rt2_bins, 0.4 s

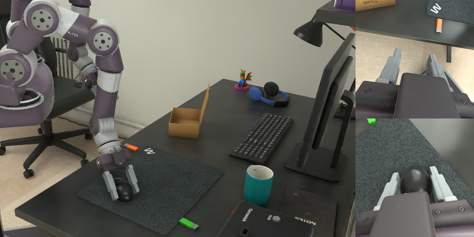R 331 -372 23, 20 -70 -68, -96 -28 0, 57. L 353 102 126, 49 -52 -71, -74 -68 -1, 50. Camera 167 -1337 718, 28 86 -42, 96 -28 5

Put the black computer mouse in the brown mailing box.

0 131 132 135 129 128 128 123 128 128 128 128 128 128 118
